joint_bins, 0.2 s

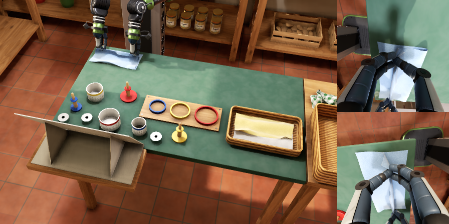R joints -34 -22 116 -24 -61 -141, 349 -86 39, 0 0 -100, -100 -1 0, 0, tips 0 -8 143, 12 0 145, -12 0 145. L joints -32 -23 116 -24 -60 -141, 350 96 39, 0 0 -100, 100 1 0, 0, tips 0 9 143, 12 -1 145, -12 0 146. Torso joints 748. Base. Camera 1644 569 1187, -63 -14 -76, -24 97 1

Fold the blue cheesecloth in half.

126 126 126 126 130 132 0 128 128 128 128 128 128 128 128 128 127 127 127 126 130 131 0 128 128 128 128 128 128 128 128 128 128 128 128 128
